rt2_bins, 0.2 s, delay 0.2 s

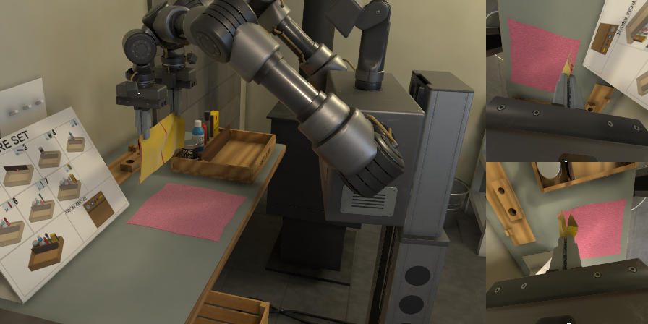R 545 -124 235, 0 -1 -100, -99 17 0, 3. L 578 65 233, 0 1 -100, 99 -16 0, 2. Base. Camera 239 1114 638, 8 -91 -40, -99 -10 3

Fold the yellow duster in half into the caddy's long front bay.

0 128 128 128 128 128 128 243 128 128 128 128 128 128 255 128 128 106
